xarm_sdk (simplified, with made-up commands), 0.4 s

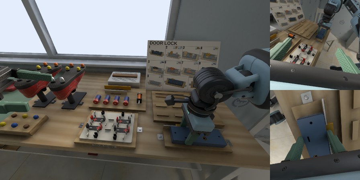R 416 -248 46, 0 1 -100, 95 -31 0, 57. L 495 168 250, 1 -96 -26, -100 -1 1, 110. Base. Camera 242 -19 398, 79 -18 -59, -22 -98 0
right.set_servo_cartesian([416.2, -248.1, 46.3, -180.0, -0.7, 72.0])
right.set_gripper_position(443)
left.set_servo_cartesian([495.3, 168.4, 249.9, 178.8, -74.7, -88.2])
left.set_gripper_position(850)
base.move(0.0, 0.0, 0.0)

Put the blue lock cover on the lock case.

right.set_servo_cartesian([415.9, -248.5, 44.1, -180.4, -1.0, 71.7])
right.set_gripper_position(366)
left.set_servo_cartesian([495.1, 168.3, 250.0, 178.8, -74.7, -88.2])
base.move(-0.1, -0.1, 0.0)
